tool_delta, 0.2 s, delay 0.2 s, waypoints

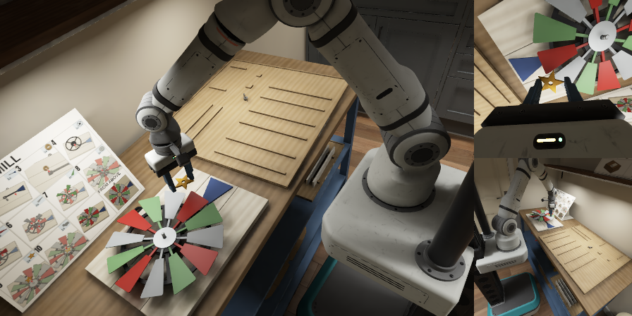R -228 628 574, 0 100 0, -77 0 -63, 45. Base. Camera 744, -9 70 71, 99 13 0

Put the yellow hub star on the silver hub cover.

R553584503500499496490
